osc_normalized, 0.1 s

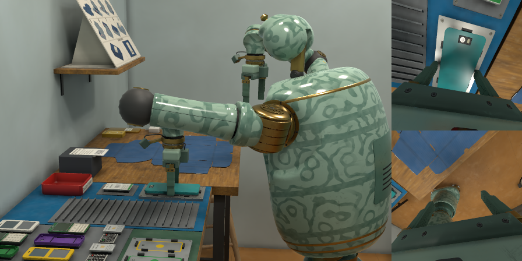R 393 -267 232, 0 0 -100, 0 -100 0, 110. L 453 151 24, 0 0 -100, 44 -90 0, 86. Base. Camera -394 1418 548, 51 -83 -23, -85 -52 1

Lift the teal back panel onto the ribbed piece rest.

[0.000, 0.000, 0.000, 0.000, 0.000, 0.000, -1.00, -0.001, 0.005, 0.007, 0.000, 0.000, 0.000, -0.22, 0.000, 0.000, 0.000]
